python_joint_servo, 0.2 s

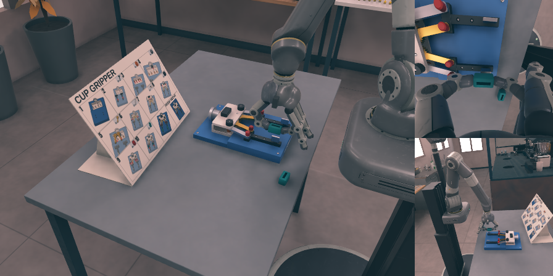R joints 54 22 42 145 -48 27 -163, 363 -79 87, 1 0 -100, -100 1 -1, 35, tips 0 -31 158, 30 102 174, 0 27 160, -30 99 175. Torso joints 831. Base. Camera 183 821 750, 33 -72 -61, -91 -42 0
arm.servo_j([0.947, 0.391, 0.728, 2.526, -0.830, 0.464, -2.838])
arm.gripper.move(0.035)
arm.move_thumb(0.000, -0.031, 0.158)
arm.move_index(0.030, 0.102, 0.174)
arm.move_middle(0.000, 0.027, 0.160)
arm.move_ring(-0.030, 0.099, 0.175)
torso.move(0.831)
base.move(0.000, 0.000, 0.000)

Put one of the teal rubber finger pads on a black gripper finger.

arm.servo_j([0.914, 0.419, 0.689, 2.528, -0.889, 0.453, -2.778])
arm.gripper.move(0.020)
arm.move_thumb(0.000, -0.024, 0.156)
arm.move_index(0.030, 0.109, 0.169)
arm.move_middle(0.000, 0.017, 0.157)
arm.move_ring(-0.030, 0.098, 0.175)
